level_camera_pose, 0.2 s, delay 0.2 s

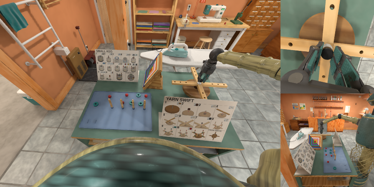R 529 619 680, 1 100 4, 97 0 -26, 29. Base. Head 3 50. Camera 1565, 0 77 64, 100 0 0
R632655420501600504597500474029 B500500500 E500500

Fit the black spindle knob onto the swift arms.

R632658420502600507597500474020
